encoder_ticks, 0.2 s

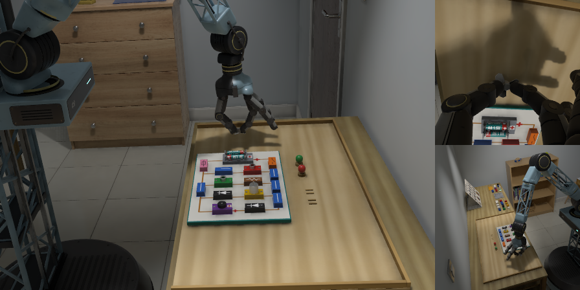R joints 17 40 28 119 -41 28 42, 638 66 74, 6 0 -100, 100 1 6, 9, tips 0 -18 176, 30 107 170, 0 14 178, -30 107 170. Torso joints 488. Base. Camera 578 -1379 708, -1 90 -43, 100 -2 -6
2237,2498,2372,3398,1578,2365,2526,9,0,-18,176,30,107,170,0,14,178,-30,107,170,488,0,0,2048

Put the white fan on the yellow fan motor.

2343,2485,2456,3397,1576,2416,2355,0,0,-11,173,30,99,175,0,3,173,-30,99,175,488,0,0,2048
